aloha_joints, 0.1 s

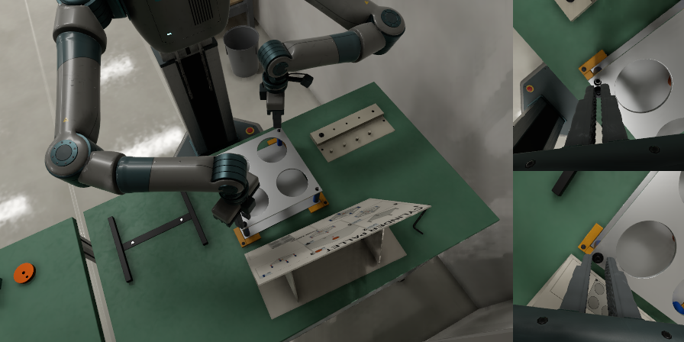R joints 78 24 -83 86 -102 91 -148, 661 -104 123, 1 0 -100, -50 87 -1, 20. L joints 67 35 -77 133 -105 102 155, 422 128 130, 0 0 -100, 87 -49 0, 8. Torso joints 801. Base. Camera 1015 -162 1013, -46 15 -87, 44 90 -7
[1.166, 0.611, -1.348, 2.330, -1.831, 1.784, 2.714, 0.06, 1.361, 0.421, -1.456, 1.509, -1.774, 1.585, -2.590, 0.15, 0.801, 0.000, 0.000, 0.000]

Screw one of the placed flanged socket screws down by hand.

[1.157, 0.619, -1.354, 2.325, -1.846, 1.777, 2.700, 0.00, 1.355, 0.419, -1.459, 1.504, -1.778, 1.579, -2.593, 0.12, 0.801, 0.000, 0.000, 0.000]
